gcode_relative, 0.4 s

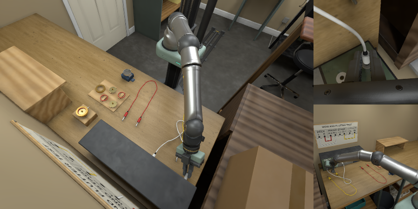R 748 495 58, 57 38 -73, 0 89 46, 12. Base. Camera 895 378 742, -45 -24 -86, -55 83 6

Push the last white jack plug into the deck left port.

G91 G1 X13.9 Y-1.4 Z-0.6 A0.0 B0.0 C0.0 S0.2
M100 (base) -0.4 0.0 0.1
